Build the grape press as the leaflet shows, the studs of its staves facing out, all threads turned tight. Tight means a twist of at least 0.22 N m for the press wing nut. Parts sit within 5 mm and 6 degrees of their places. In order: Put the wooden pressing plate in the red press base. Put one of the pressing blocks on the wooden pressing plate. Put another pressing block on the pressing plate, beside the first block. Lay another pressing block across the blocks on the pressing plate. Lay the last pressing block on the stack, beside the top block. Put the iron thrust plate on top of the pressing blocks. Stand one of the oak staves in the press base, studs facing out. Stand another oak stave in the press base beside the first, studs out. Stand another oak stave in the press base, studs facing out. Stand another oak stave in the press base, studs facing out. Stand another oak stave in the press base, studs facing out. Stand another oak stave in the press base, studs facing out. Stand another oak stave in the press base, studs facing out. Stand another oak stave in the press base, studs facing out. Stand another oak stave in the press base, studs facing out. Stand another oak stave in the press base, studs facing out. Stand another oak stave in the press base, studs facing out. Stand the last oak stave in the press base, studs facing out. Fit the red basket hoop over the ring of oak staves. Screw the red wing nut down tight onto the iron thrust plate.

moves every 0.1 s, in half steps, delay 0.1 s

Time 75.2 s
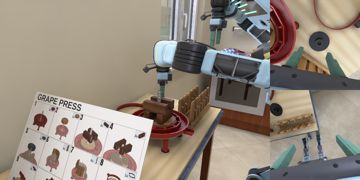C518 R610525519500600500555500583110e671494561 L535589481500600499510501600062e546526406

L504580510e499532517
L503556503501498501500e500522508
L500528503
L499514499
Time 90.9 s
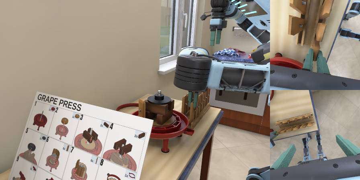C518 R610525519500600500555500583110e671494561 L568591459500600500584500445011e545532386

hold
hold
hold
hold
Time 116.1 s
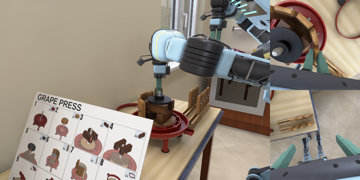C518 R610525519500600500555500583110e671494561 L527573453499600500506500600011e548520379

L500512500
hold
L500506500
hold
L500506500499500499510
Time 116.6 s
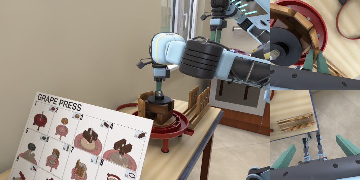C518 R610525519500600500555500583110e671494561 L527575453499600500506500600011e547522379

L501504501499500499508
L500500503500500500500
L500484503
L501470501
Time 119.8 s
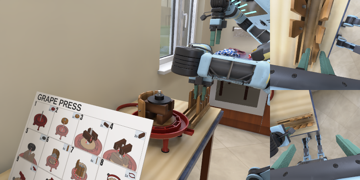C518 R610525519500600500555500583110e671494561 L583590481500600500584500445019e548529414

hold
hold
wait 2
L500488500
L499472499
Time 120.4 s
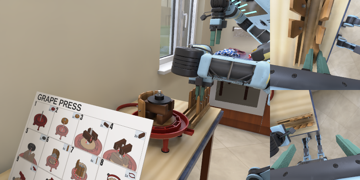C518 R610525519500600500555500583110e671494561 L583590481500600500584500445011e548529414

L494444497500494500500
L486424491500486500500e505456482
L467420476500468500500
L446430463500446500500
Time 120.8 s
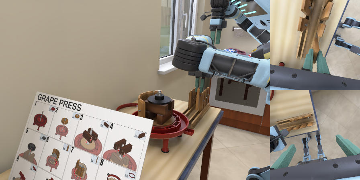C518 R610525519500600500555500583110e671494561 L580577480500600501588501452011e548523411

L428452449499426499500
L415472440499414499500e498486418
L409488437499412501500e500492418
L410494439499412501500e502502422
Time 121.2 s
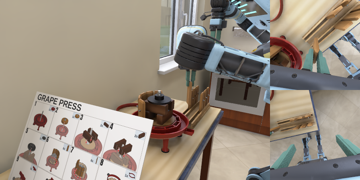C518 R610525519500600500555500583110e671494561 L564568468500600501600500509011e547518396

L415498440500412500500e504506431
L420498443499418501500e505508438
L431498452499430501500e506504454
L446498463500446503500
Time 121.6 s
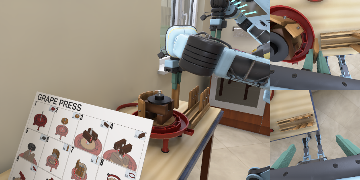C518 R610525519500600500555500583110e671494561 L545567455500600500575500567011e548519380

L463498475501464501500
L478500485500478500500
L489500494
L499500499499496501500
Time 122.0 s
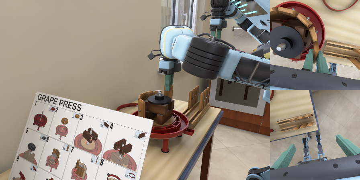C518 R610525519500600500555500583110e671494561 L538567450500600500555500583011e549520374

hold
hold
L497510500501502499500
L494520500
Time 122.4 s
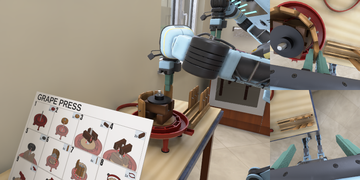C518 R610525519500600500555500583110e671494561 L538567450499600500555500584011e549520375

L494528500
L499530501
L501528501
L500524500
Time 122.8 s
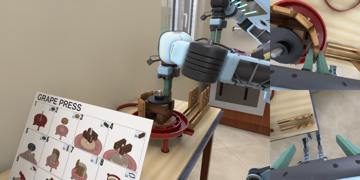C518 R610525519500600500555500583110e671494561 L537573450500600500555500583011e548522374

L500514500
hold
hold
R502504511 L500504500499500499510
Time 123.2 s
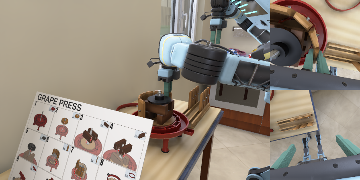C518 R610525519500600500555500583110e671494561 L537575450499600501555500583011e548524374

R507510526 L501500501499500499508
R514516547 L501488501
R520522569 L500470503
R526528587 L501454501e506476503
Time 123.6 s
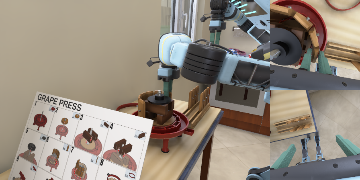C518 R612527526500600500555500583110e674497564 L537574450500600500555500583019e548523374

R530534597e558540536 L504448504500504500500e505472506
R531534602e560538532 L515462519500518500500e501480518
R531534602e556540528 L527484535500532500500e496486531
R528532592e547536522 L542508554500548500500
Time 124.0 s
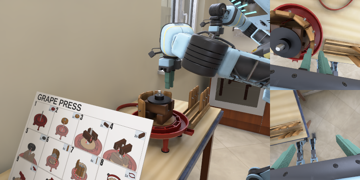C518 R619535548500600499555501583110e686506572 L540565453500600500563500578019e549519376

R522526577 L555524569500562500511
R516518553 L565532582500572500500
R509510530 L569534589500578500500
R502504514 L572536589501580499500e501510595
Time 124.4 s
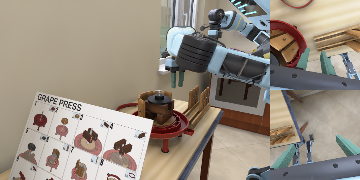C518 R624540563500600499555501583110e695513575 L552570469500600500592500539030e547519390

L572536589501580499500e508510597
R500500500 L569534586500578500500e512518595
L566532583501574499500e518520593
L555526569503564500500
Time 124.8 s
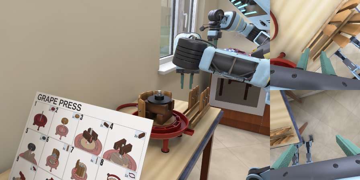C518 R624540564500600500555500583110e695513576 L568578489500600500598500479030e549522412

L543522553503550500500
L528514536501534499500
L516508523500520500500
L508504512
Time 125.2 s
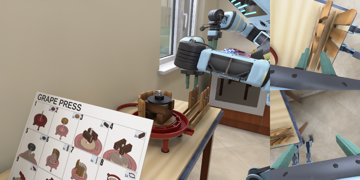C518 R624540564500600500555500583110e695513576 L577582499501600500585500448030e552526426

L503502503501502501500
hold
hold
hold
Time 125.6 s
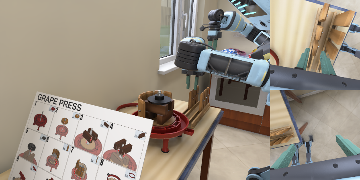C518 R624540564500600500555500583110e695513576 L577582500500600501584501446030e553526427

hold
L500516500499500499500
L500534500499502499500
R500500500 L500540500
L500536500500500500470e499514501
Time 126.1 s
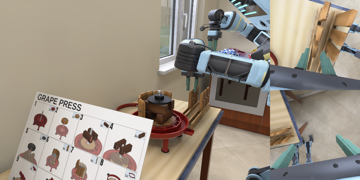C518 R624540564500600500555500583110e695513576 L577586500501600500584500445030e553528428

L500522500e499506499
L500508500
hold
L500504500
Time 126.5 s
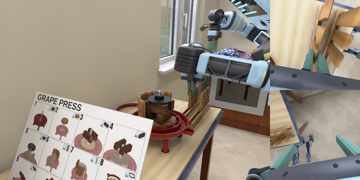C518 R624540564500600500555500583110e695513576 L577590500500600500584500445011e553530428

hold
hold
hold
L500490500
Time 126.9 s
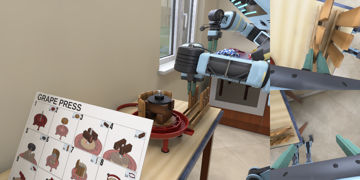C518 R624540564500600500555500583110e695513576 L577590500500600500584500445011e553530428

L500470497
L496440487500496500500
L493420471500492500500e496456469
L483422440500482500500e487454439
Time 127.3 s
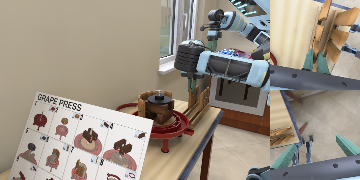C518 R624540564500600500555500583110e695513576 L577584499501600500584500446011e552527426

L472436411500470500500e481462412
L465456391499460499500e480474393
L458472384497456500500
L451488382497452500500
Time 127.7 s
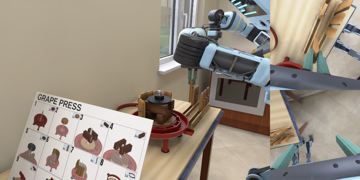C518 R624540564500600500555500583110e695513576 L571569482500600501594500465011e549519408

L446496386500446500500
L438498391500442500500e508508379
L430498401497440500500
L432496421497442500500
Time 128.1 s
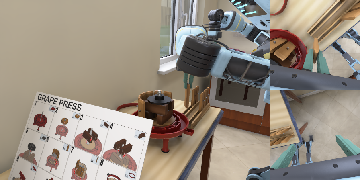C518 R624540564500600500555500583110e695513576 L559568457500600501600500504011e548520381

L439498442500450500500
L455498466500466500500
L472500482499480501500
L486500494499490501500
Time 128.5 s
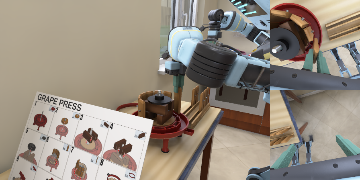C518 R624540564500600500555500583110e695513576 L546567443501600501592499540011e550523367

hold
hold
hold
L500510503501498501500
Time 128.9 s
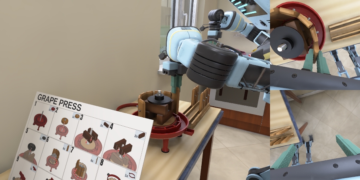C518 R624540564500600500555500583110e695513576 L545567442500600500590500544011e550523366

L498520504
L497528503
L499530501
L500528500e500504497
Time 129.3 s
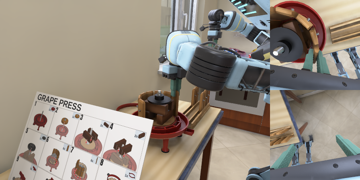C518 R624540564500600500555500583110e695513576 L544572443500600500589500545011e550525366

L500522500
L500512500
hold
hold
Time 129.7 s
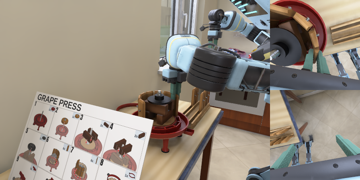C518 R624540564500600500555500583110e695513576 L544575443499600501589500545011e550525366

L500504500500500500510
L501502501500500500508
L501492501
L501476501
L503452503501502499500
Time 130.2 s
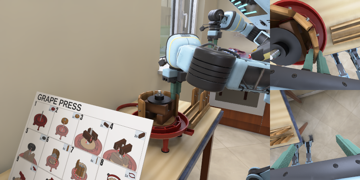C518 R624540564500600500555500583110e695513576 L544574443499600501589501545016e550525366

L508438509500504500500
L522446523500514500500
L538468541500526500511
L554498559500538500500e491480558
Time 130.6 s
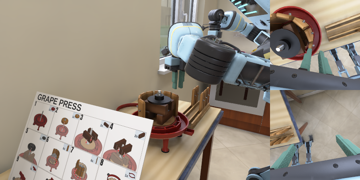C518 R624540564500600500555500583110e695513576 L548562446499600501593500538021e550521369

L565522570499544499500e489486573
L571534576499548499500e488496584
L572540578500550500500
L573540579500550500500
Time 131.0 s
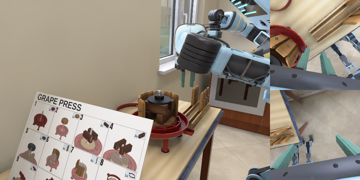C518 R624540564500600500555500583110e695513576 L562567462500600500600500504030e548518385

L573540579500548500500
L572540578501548499500e506512595
L568540573501548499500e513508591
L560534565500540500500e517510583
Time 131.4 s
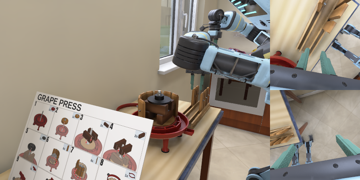C518 R624540564500600500555500583110e695513576 L579576480500600500594500467030e548521407

L549528553500532500500
L533518535501522499500
L519510521501514499500
L508504509
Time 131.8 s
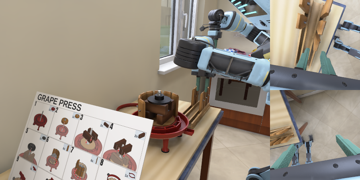C518 R624540564500600500555500583110e695513576 L588581490500600500585500447030e551523422

L503502503501502501500
hold
hold
hold
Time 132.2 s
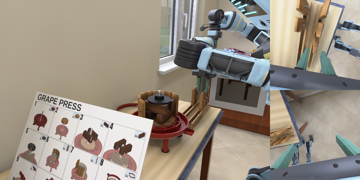C518 R624540564500600500555500583110e695513576 L589582491500600500584500445030e552524423

hold
L500502500
L500516500
L500532500500500497500
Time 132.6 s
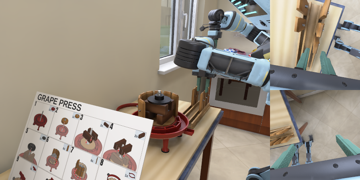C518 R624540564500600500555500583110e695513576 L589582491500600501584501446030e552524423

L500540500
L500536500500500500470
L500522500
L500508500
